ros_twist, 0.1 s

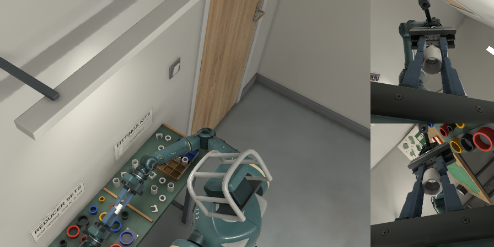R 443 116 211, 1 94 -35, -46 -31 -83, 29. L 444 150 199, -1 -94 34, 22 33 92, 29. Base. Camera -111 683 1764, 29 -55 -78, -83 -55 8

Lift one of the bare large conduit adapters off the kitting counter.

right_twist: {linear: {x: -0.002, y: 0.005, z: 0.002}, angular: {x: 0.00, y: 0.00, z: 0.00}}
right_gripper: {position: 0.041}
left_twist: {linear: {x: 0.000, y: 0.000, z: 0.000}, angular: {x: 0.00, y: 0.00, z: 0.00}}
left_gripper: {position: 0.024}
cmd_vel: {linear: {x: 0.000, y: 0.000}, angular: {z: 0.00}}
